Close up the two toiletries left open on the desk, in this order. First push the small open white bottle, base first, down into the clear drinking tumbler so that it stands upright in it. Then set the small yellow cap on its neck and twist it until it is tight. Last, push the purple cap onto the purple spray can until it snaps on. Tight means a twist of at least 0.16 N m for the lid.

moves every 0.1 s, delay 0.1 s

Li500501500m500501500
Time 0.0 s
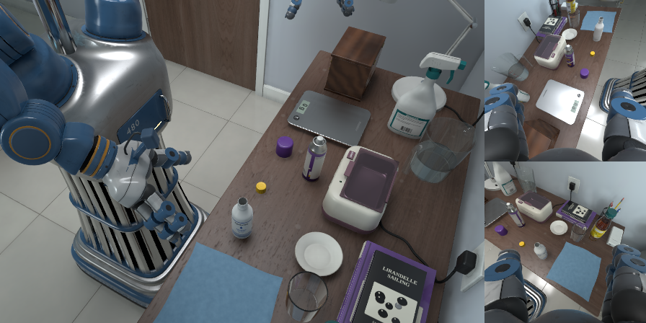C551 R475626334579562500502497400115t500428616i515570617m485570617e390531356 L550624470506568427401512503115t500572616i515429617m485429617e482544504

R500502502501500502500t500505500i500494500m500494500 L499501498500499502500t500495500i500506500m500506500
R499507505501500505500t500511500i500488500m500488500 L498502494501497505500t500488500i500512500m500512500
R499511508502500509500t500511500 L497504490503496508500t500488500i500512500m500512500
R499514510503500512500t500510499i500490499m500490499 L496506488503495510500t500489499i500511499m500511499
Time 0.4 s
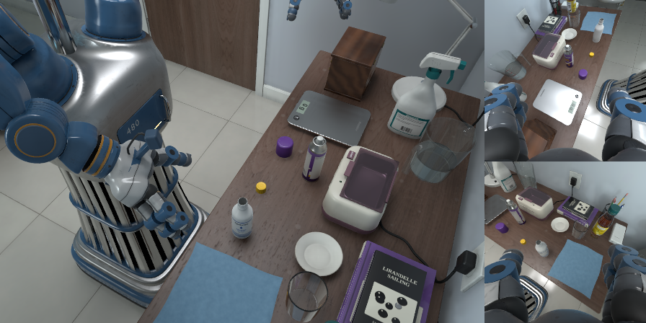C551 R475628336575566501502499400106t500435617i515563618m485563618e391531356 L549625468505569428400507500106t500565617i515437618m485437618e482544504

R499517511503500514500t500510499i500490499m500490499 L495507485503493512500t500490499i500511499m500511499
R498520512503501515500t500511500i500489500m500489500 L495508483504492513500t500489500i500511500m500511500
R498521512501502516500t500511500i500488500m500488500 L494509482505492514500t500488500i500512500m500512500
R498521512499503517500t500512500i500488500m500488500 L494509481505491515500t500488500i500512500m500512500
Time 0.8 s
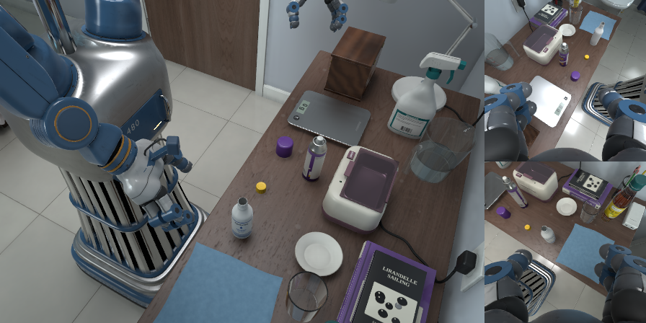C551 R474634340562578504501504400086t500445616i515553617m485553617e396531356 L547628462500573431401491491084t500555616i515448617m485448617e484544499

R499521512496504517500t500511500i500488500m500488500 L494509482506490514500t500488500i500512500m500512500
R499520511494504515500t500512500i500488500m500488500 L494509482506490514500t500488500i500512500m500512500
R501519509491505513500t500512500i500488500m500488500 L493508482507491513500t500488500i500512500m500512500
R503518507487505510500t500512500i500488500m500488500 L493508481507490513500t500495500i500503500m500503500
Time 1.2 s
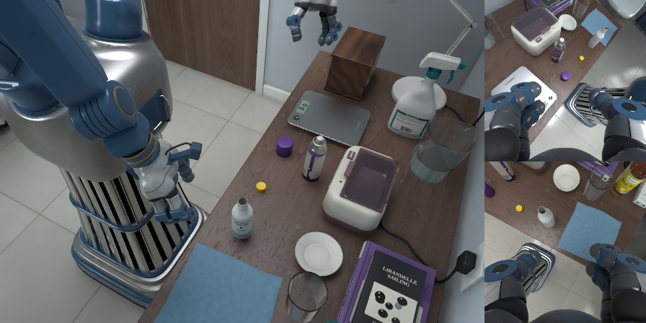C551 R474644345542591497496499400061t500457616i515541618m485541618e413530366 L545632454493578437407471476059t500542616i515460617m485460617e486544493

R506515507485504505500t500503499i500497499m500497499 L493508481507489512500t500494499i500505499m500505499
R509513507484504501500t500509497i500492498m500492498 L493508481508490512500t500497500i500503500m500503500
R512510508485503497500t500502500i500499500m500499500 L492507481508489511500t500496499i500503499m500503499
R514508509486501492500t500508498i500494499m500494499 L492508481509489510500t500490497i500508498m500508498
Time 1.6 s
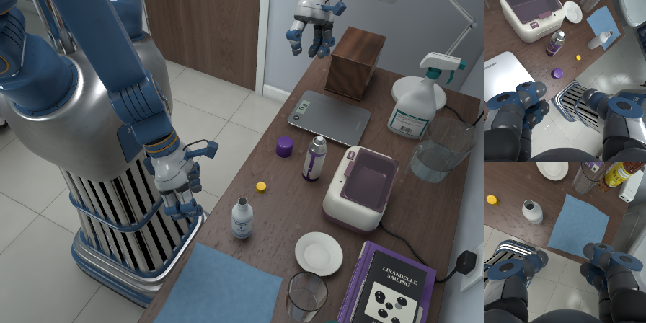C551 R478651348533590472490474404041t500468615i515531617m485531617e428532380 L541636445486583446421458456044t500534616i515467617m485467617e487544485

R515506510488500489500t500500501i500499501m500499501 L492508481509488510500t500499500i500501500m500501500
R517504512491498486500t500504499i500497499m500497499 L492508481509488509500t500494498i500505499m500505499
R519502515494496484500t500508497i500493498m500493498 L492508481510488509500t500502501i500500501m500500501
R518501516497495484500t500499501i500500501m500500501 L492507481510487508500t500497500i500502500m500502500
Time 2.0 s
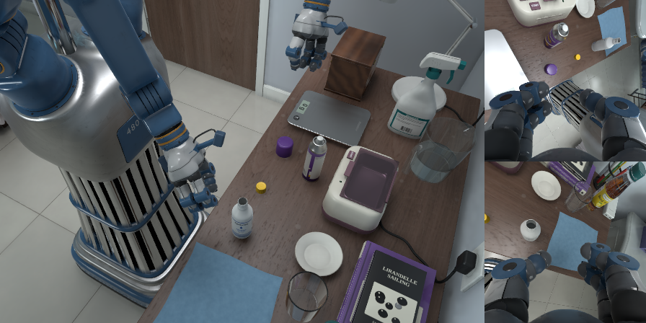C551 R485654353548578459485461409035t500471615i515528617m485528617e433537376 L538640437482588455437455436035t500529615i515471616m485471616e488544477

R517501517499494484500i500502501m500502501 L492507481510487507500t500493498i500506499m500506499
R516501519501493483500 L491508481510487506500t500502501i500499501m500499501
R513502517503494485500 L491508481510487505500
R510505513503495489500 L492507482510486505500
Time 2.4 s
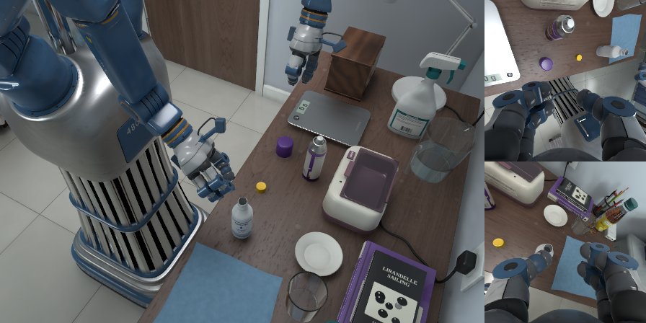C551 R493654361569563464484464408035t500470616i515528617m485528617e438544370 L534643428481592465456461419031t500526614i515473617m485473617e487545466

R506511509501496493500 L491507481510485504500
R503516504 L491507481510486503500
R500514501 L491507481509486502500
L492506481509485501500
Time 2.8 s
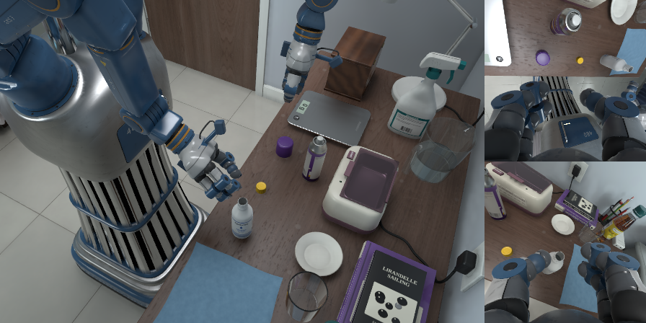C551 R495659364575558468485467407037t500470616i515529617m485529617e443552367 L531646421482595475475470408037t500531616i515471618m485471618e484545455

R499501500 L491506481509485500500
L490506481509485499500
L491506481509484498500
L491506481508484498500
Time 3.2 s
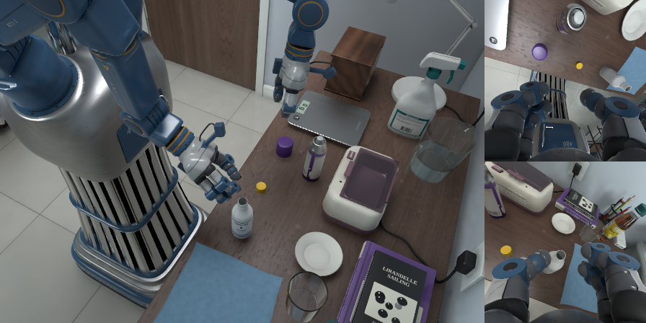C551 R495660364575558468485467407037t500470616i515529617m485529617e445554366 L526649411487598485500485401038t500531616i515471618m485471618e479546443

L491506481507484497500
L491505482507484496500
L491504483506486496500
L492504484505488496500
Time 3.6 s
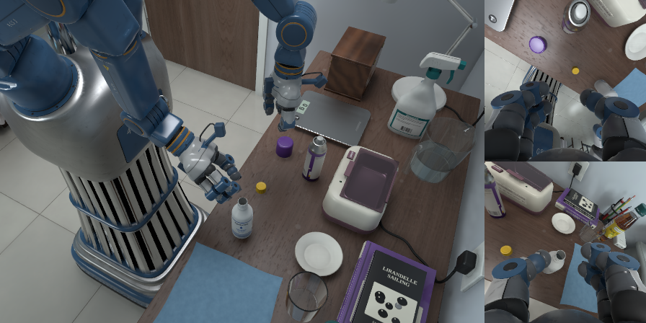C551 R495660364575558468485467407037t500470616i515529617m485529617e445554366 L522652403495600494524495403038t500531616i515471618m485471618e471549431

L494504487504489497500
L496502491503492497500
L497501494502495498500
hold
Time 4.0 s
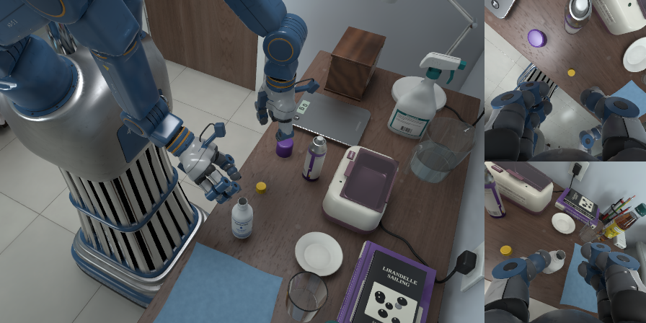C551 R495660364575558468485467407037t500470616i515529617m485529617e445554366 L520653398500600499537499407038t500531616i515471618m485471618e465551423

hold
R501500500
R503506499500500499500
R506512497
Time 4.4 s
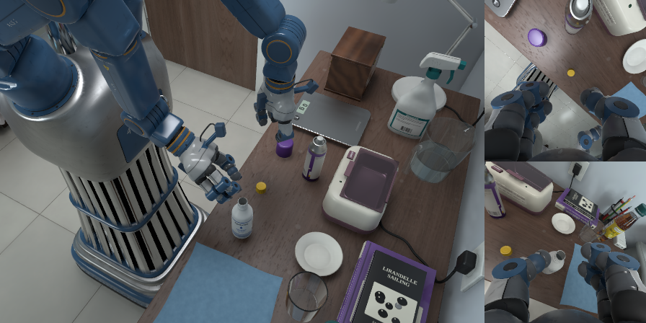C551 R495661363575557468485467407037t500470616i515529617m485529617e445554366 L520654398500600500538500408038t500531616i515471618m485471618e464552422

R509517496
R511520495
R510519496e512518502
R507515497e509514501
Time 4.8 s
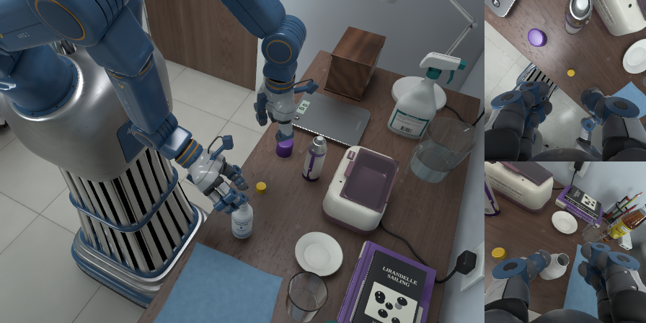C551 R500669361575557468485467407037t500470616i515529617m485529617e449561365 L520654398500600500538500408038t500531616i515471618m485471618e464552422

R505510498e505510499
R503506499
hold
R500500500
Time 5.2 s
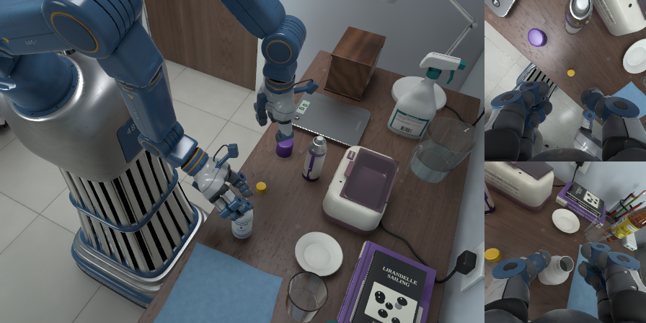C551 R502673361576557468485467407037t500470616i515529617m485529617e452566365 L520654398500600500538500408038t500531616i515471618m485471618e464552422

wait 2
Rt500503500i500497500m500497500
Rt500509500i500492500m500492500
Rt500512500i500488500m500488500
Ri500490500m500490500
Rt500503499i500497499m500497499
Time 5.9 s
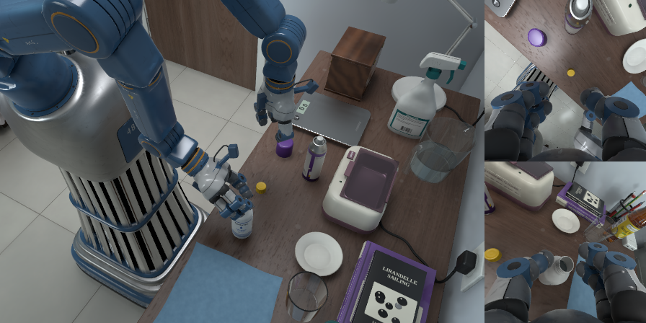C551 R502673361576557468485467407026t500476616i515524618m485524618e452566365 L520654398500600500538500408038t500531616i515471618m485471618e464552422

Rt500502500i500497500m500497500
Rt500502499i500499499m500498499
Rt500504499i500497499m500496499
Rt500506497i500495498m500495498
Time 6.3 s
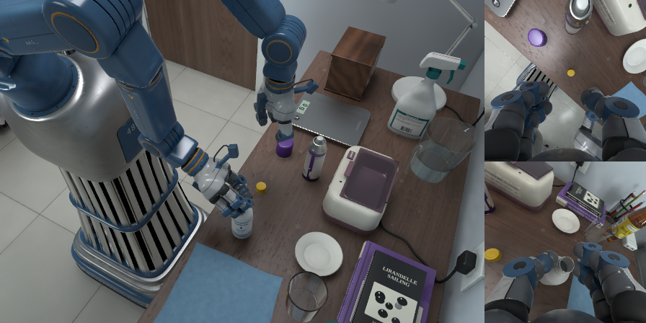C551 R502673361576557468485467407017t500480616i515519617m485519618e452566365 L520654398500600500538500408038t500531616i515471618m485471618e464552422

hold
L499501500
Rm501495498 L498509497
R500498500 L496518494
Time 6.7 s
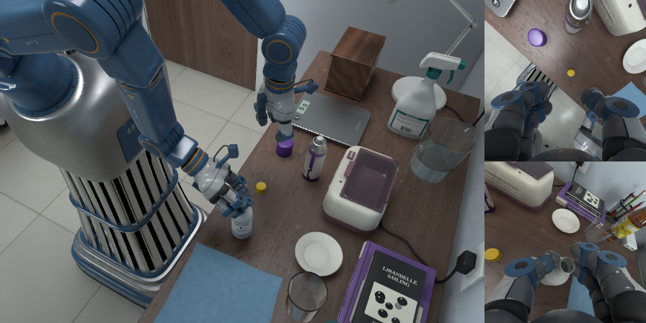C551 R502673361575557468485467407012t500482615i515515616m484519617e452566365 L520654398500600500538500408038t500531616i515471618m485471618e464552422

R500493500 L494525491
R500486500 L493532488
R501479498 L492538486
R503474495500501500500 L492541486500500500500
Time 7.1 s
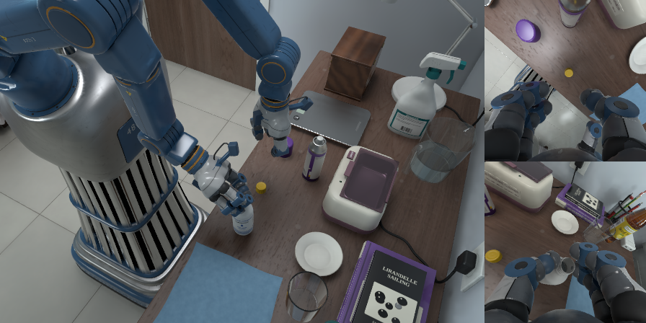C551 R502670360575557468485467407012t500482615i515515616m484519618e450563365 L518665394500600500538500408038t500531616i515471618m485471618e465558418

R510472486500502499500 L493539490
R517471477500503499500 L496535495
R520471471500504500500 L499528498
R521471470500504500500 L499521500500500500500
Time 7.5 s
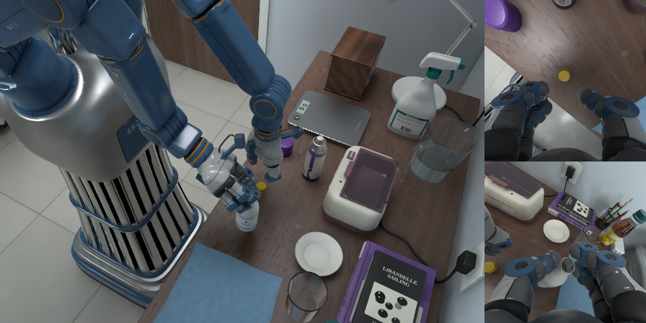C551 R506658354575556466482467407012t500483615i515515616m484519618e444554365 L515682389500600500538500408038t500531616i515471618m485471618e468571413

R522473469500504499500 L500510500
R522476468499504499500 L499503500
R523482467499504499500t500503499m503494497
R525487466500504499500
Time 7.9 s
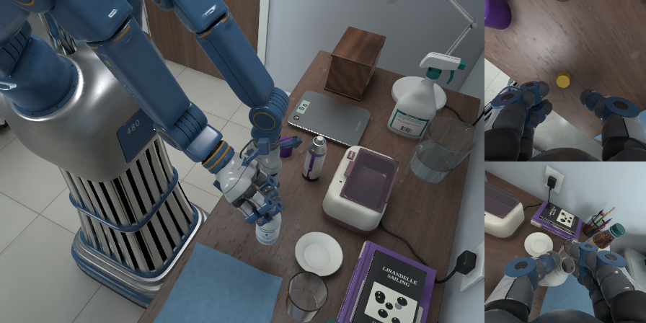C551 R516647340573556461476467409012t500483615i515515616m484519618e439549364 L515688389500600500538500408038t500531616i515471618m485471618e469575412

R525494465500504499500
R524497465499504499500
R521500470499504499500
R518500475500503499500
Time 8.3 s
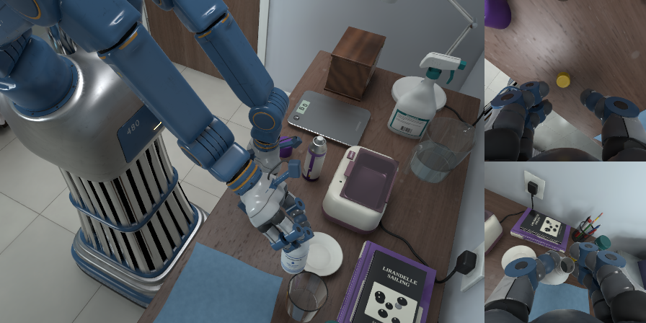C551 R527644325571555456470467410012t500482615i515515616m484519617e442553362 L515688389500600500538500408038t500531616i515471618m485471618e469575412

R513500481500502500500
R509500487
R504500494
R500499499500501499500
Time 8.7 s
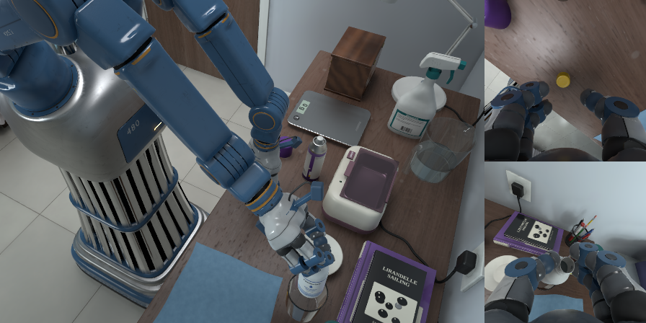C551 R533644316570555454467467411012t500482615i515515616m484519617e445559361 L515688389500600500538500408038t500531616i515471618m485471618e469575412

R499499501
hold
R500500500 L500501501
R500505501499500501500 L500511501
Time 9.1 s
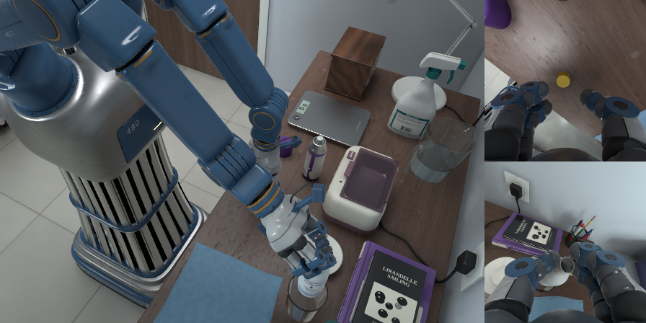C551 R533645316570554453466467412012t500482615i515515616m484519617e445559361 L515688389500600500538500408038t500531616i515471618m485471618e469575412

R500511502498500501500e508507505 L500521501
R501518502 L500526501
R501522501 L500525500
R499526501 L500519500
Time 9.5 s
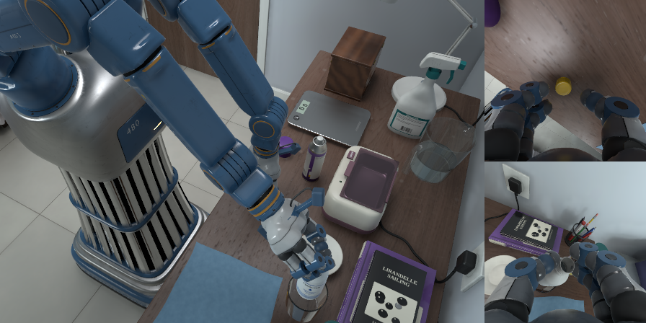C551 R533648316570554452467466412012t500482615i515515616m484519617e448562362 L515694389500600500538500407038t500531616i515471618m485471618e471581411

R498527500 L499511500
R499527501 L499505500
R499525501
R500520500
